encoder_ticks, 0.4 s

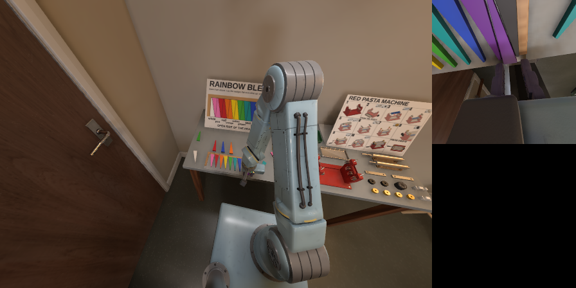R joints -21 40 0 140 -17 0 35, 365 120 27, 0 0 -100, 5 -100 0, 26. Torso joints 525. Camera 13 201 724, 58 13 -80, 22 -98 0
1807,2503,2051,3642,1857,2050,2446,26,525

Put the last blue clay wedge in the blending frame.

1851,2391,2109,3650,1839,2176,2406,29,525
